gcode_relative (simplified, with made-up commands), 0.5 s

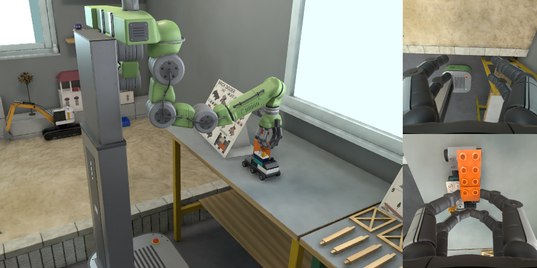R 504 -292 130, 0 1 -100, 100 -3 0, 25, tips 18 -19 146, 18 22 146, -18 5 140, -18 -5 141. L 169 711 205, 0 0 -100, 100 2 0, 72, tips 18 44 147, 18 -44 146, -18 -43 147, -18 43 147. Base. Camera -450 -1380 798, 46 79 -40, 87 -49 2

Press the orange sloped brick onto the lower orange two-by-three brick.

T1 G91 G1 X-2.5 Y-1.0 Z-11.5 A0.0 B0.0 C0.0 S9.8
T2 G91 G1 X-0.4 Y0.1 Z0.0 A0.0 B0.0 C0.0 S71.8
